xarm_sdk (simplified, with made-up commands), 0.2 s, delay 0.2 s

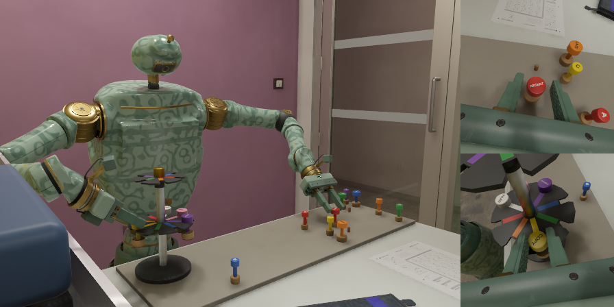R 525 -246 156, 0 80 -59, 100 0 0, 26. L 572 385 72, 80 -11 -59, -13 -99 0, 41. Base. Camera 1327 -560 458, -80 58 -18, 59 81 -1
right.set_servo_cartesian([525.0, -245.5, 156.0, -179.6, -53.5, 89.6])
right.set_gripper_position(204)
left.set_servo_cartesian([572.0, 384.5, 72.0, 179.7, -53.7, -7.4])
left.set_gripper_position(314)
base.move(0.0, 0.0, 0.0)

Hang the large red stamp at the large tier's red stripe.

right.set_servo_cartesian([503.0, -244.2, 154.0, -179.4, -53.6, 89.6])
right.set_gripper_position(183)
left.set_servo_cartesian([572.2, 384.4, 72.0, 179.6, -53.6, -7.1])
left.set_gripper_position(190)
base.move(0.0, 0.2, 0.0)
